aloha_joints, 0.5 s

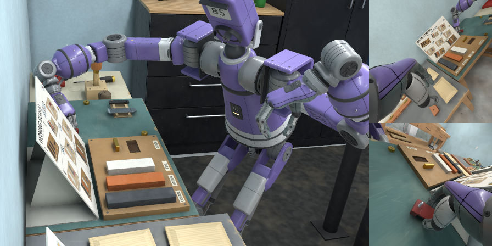R joints 106 64 -84 61 125 -84 -98, 505 -398 27, 0 0 -100, 1 100 0, 31, tips 15 23 124, 24 69 126, 7 69 125, -10 40 62. L joints 112 75 -32 92 110 -106 -23, 421 382 340, 0 0 -100, -65 76 0, 30, tips 15 -24 124, 21 -69 126, 4 -69 125, -12 -70 122. Torso joints 367. Base. Camera 1311 860 834, -67 -58 -45, -69 72 9
[1.951, 1.317, -0.564, 1.603, 1.915, -1.851, -0.404, 0.31, 0.015, -0.024, 0.124, 0.021, -0.069, 0.126, 0.004, -0.069, 0.125, -0.012, -0.070, 0.122, 1.854, 1.112, -1.469, 1.064, 2.186, -1.463, -1.708, 0.33, 0.015, 0.023, 0.124, 0.024, 0.069, 0.126, 0.007, 0.069, 0.125, -0.010, 0.040, 0.062, 0.367, 0.000, 0.000, 0.000]

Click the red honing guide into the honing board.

[1.957, 1.314, -0.563, 1.600, 1.913, -1.856, -0.402, 0.31, 0.015, -0.024, 0.124, 0.021, -0.069, 0.126, 0.004, -0.069, 0.125, -0.012, -0.070, 0.122, 2.049, 1.141, -1.473, 1.257, 2.204, -1.678, -1.661, 0.17, 0.017, 0.039, 0.121, 0.023, 0.060, 0.124, 0.006, 0.063, 0.123, -0.010, 0.041, 0.057, 0.366, 0.000, 0.000, 0.000]
